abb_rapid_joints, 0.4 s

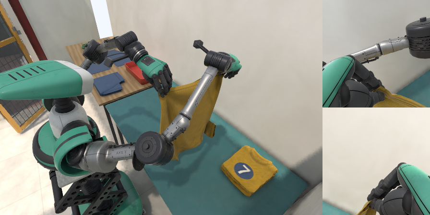R joints 125 46 -81 60 -82 65 -161, 659 -273 1340, 30 38 -88, 94 2 33, 0, tips 13 42 124, 21 48 125, 5 52 127, -12 47 122, -28 49 109. L joints 137 1 -78 73 117 -51 -4, 361 -268 1352, 26 -34 -90, -4 93 -37, 0, tips 15 -41 125, 22 -50 126, 6 -49 127, -12 -47 122, -28 -49 109. Torso joints 249. Base. Camera 96 -683 1717, 40 64 -66, 84 -54 -2
T_ROB_R: MoveAbsJ [125.1,46.0,-81.0,60.0,-82.0,65.2,-160.5], vmax, fine, tool0;
T_ROB_R: g_MoveTo 0.0;
T_ROB_R: Set_thumb [13.1,42.0,124.1];
T_ROB_R: Set_index [21.1,48.0,124.9];
T_ROB_R: Set_middle [5.2,51.7,126.6];
T_ROB_R: Set_ring [-12.4,47.5,122.0];
T_ROB_R: Set_little [-27.6,48.8,109.5];
T_ROB_L: MoveAbsJ [136.6,0.6,-77.7,73.0,116.7,-51.3,-3.9], vmax, fine, tool0;
T_ROB_L: g_MoveTo 0.0;
T_ROB_L: Set_thumb [15.1,-40.5,125.1];
T_ROB_L: Set_index [21.8,-50.5,125.7];
T_ROB_L: Set_middle [5.9,-49.3,127.0];
T_ROB_L: Set_ring [-12.3,-47.3,122.1];
T_ROB_L: Set_little [-27.7,-49.2,109.4];
Set_torso [249.3];
Set_base [0.0,0.0,0.0];

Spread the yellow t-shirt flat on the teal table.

T_ROB_R: MoveAbsJ [124.3,46.7,-81.1,61.6,-82.4,64.3,-159.9], vmax, fine, tool0;
T_ROB_R: Set_thumb [20.3,78.1,104.1];
T_ROB_R: Set_index [18.6,27.6,114.7];
T_ROB_R: Set_middle [5.0,38.3,119.5];
T_ROB_R: Set_ring [-12.4,48.3,122.0];
T_ROB_R: Set_little [-27.7,49.2,109.4];
T_ROB_L: MoveAbsJ [135.8,2.0,-78.0,75.6,116.1,-50.3,-3.1], vmax, fine, tool0;
T_ROB_L: Set_thumb [20.3,-78.9,104.0];
T_ROB_L: Set_index [18.5,-29.1,115.1];
T_ROB_L: Set_middle [4.8,-36.0,119.6];
T_ROB_L: Set_ring [-12.3,-47.2,122.1];
T_ROB_L: Set_little [-27.7,-49.9,109.4];
Set_base [0.0,-0.1,0.0];
